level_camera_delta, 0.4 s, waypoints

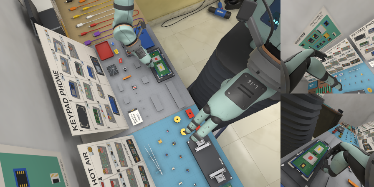R 33 765 424, 27 95 15, 49 0 -87, 0, tips 15 30 90, 15 48 92, 5 36 57. L 119 335 85, 0 100 0, 71 0 70, 81, tips 13 10 103, 18 -89 104, 3 -90 105. Base. Camera 799, -1 94 34, 100 1 0

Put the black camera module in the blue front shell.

R515501538500507500500t500502499i500499499m500500500 L500500499 B500500500
